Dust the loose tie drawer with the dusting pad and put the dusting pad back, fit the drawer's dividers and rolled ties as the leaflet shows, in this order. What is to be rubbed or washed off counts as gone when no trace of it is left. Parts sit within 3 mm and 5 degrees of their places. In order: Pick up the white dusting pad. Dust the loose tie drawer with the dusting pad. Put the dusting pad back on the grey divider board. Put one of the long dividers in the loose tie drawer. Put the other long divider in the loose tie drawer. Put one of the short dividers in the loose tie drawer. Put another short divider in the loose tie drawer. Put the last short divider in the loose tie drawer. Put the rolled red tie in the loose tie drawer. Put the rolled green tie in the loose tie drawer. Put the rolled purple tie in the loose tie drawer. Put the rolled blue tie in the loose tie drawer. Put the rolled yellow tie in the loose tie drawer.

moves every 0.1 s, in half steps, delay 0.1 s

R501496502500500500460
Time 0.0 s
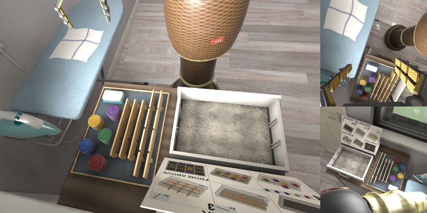C561 R423604402500600500598500521132e491459428

R502500501500504500460
R504504495500510500460
R503510488500520500500
R504516480500530500500
R505520476500536500460
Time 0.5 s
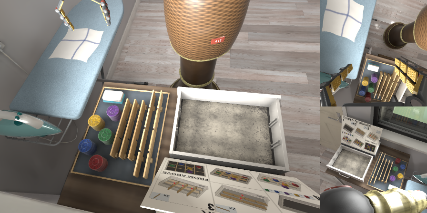C561 R423606400500600501599500514130e490460427

R505524474498538501460
R503522474498538501460
R505522474498540499461
R505522474500540500500
R503522474500540500500
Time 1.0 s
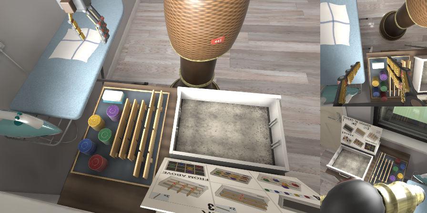C561 R424613392500600500597500476084e487464422

R503522474499540502500
R505522474498540501500
R505522474498540499500
R505522474498538499500
R503524474500538500500
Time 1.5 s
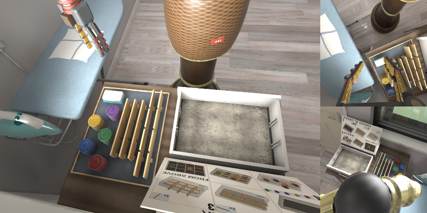C561 R424619385500600500584500446068e483468417

R503522474500540500500
R503522474500540500500
R505522474498540501500
R505522474498540501500
R505522474500540500500
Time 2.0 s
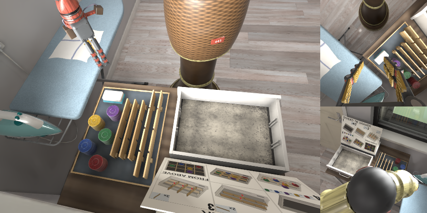C561 R425627377500600500557500418068e480473411

R504522472500540500500
R506524473500540500500
R503522474498540501500
R505522474498538499500
R505522474498540499500
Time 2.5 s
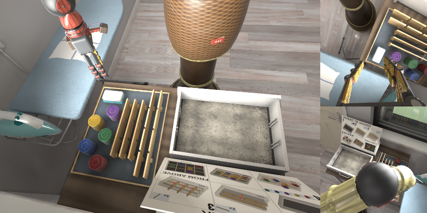C561 R426633370500600501528501404068e478479405

R503522474500540500500
R505530474500540500500
R504538472499538502500
R506554481499532502500
R504568487498522501500
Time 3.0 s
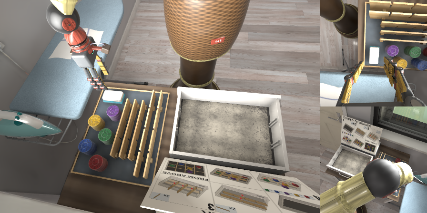C561 R426642362500600501489501401068e475485399

R504566495498512499500
R500548500
R499526502
R503514503
hold
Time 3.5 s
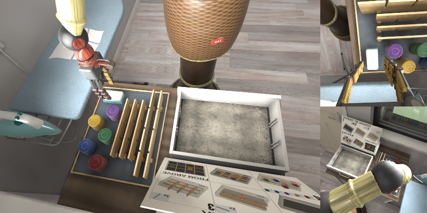C561 R426656361501600501481501402068e471496394

R501498502
hold
hold
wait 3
R503494503
R503494505
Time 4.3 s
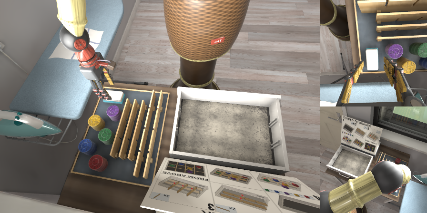C561 R426656361500600500482500402068e470497394

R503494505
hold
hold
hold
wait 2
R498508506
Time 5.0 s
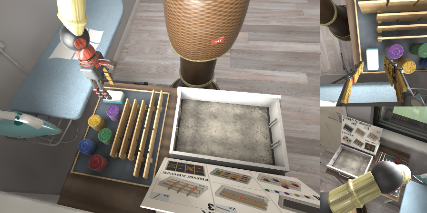C561 R427656361500600500482500402068e471496394

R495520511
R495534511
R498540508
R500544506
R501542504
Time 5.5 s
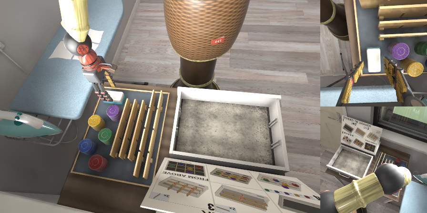C561 R425664363501600501482501402068e468502393

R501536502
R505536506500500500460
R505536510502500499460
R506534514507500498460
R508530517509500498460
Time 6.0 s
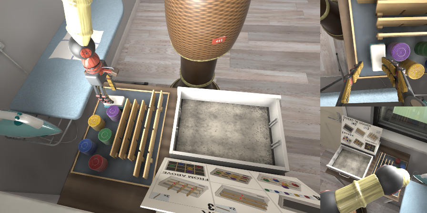C561 R425667361499600496482496402071e466506392

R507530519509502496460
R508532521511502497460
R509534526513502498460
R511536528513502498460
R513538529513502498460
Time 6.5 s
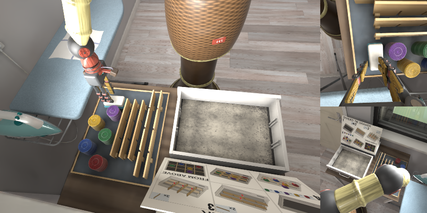C561 R424666359499600494482494402035e466505393

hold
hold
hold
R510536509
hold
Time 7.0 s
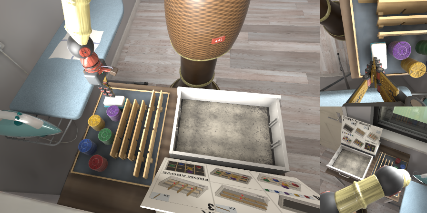C561 R424667362499600498481498402000e465506393

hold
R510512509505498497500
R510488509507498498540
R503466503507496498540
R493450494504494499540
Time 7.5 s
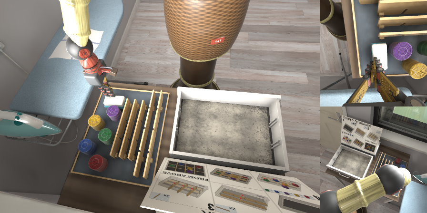C561 R425666362501600501482501402000e466505392

R486452490502492501540
R486472490500492500540
R488486492500496500540
R495494496500500500540
R502498501500500500540
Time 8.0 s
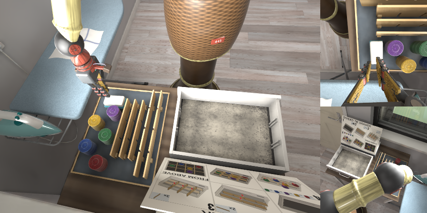C561 R421659360500600502487502401021e468501392

R503496503500500500540
R503496503500500500533
R501496502
hold
hold
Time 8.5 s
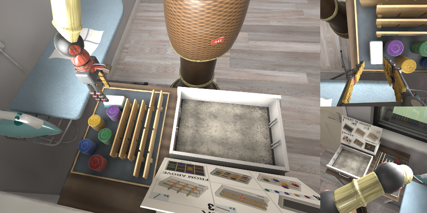C561 R422659359501600502487502401066e468501392

hold
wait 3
R498512499
R495528496498500501500
R495544496
R498546499496500501500
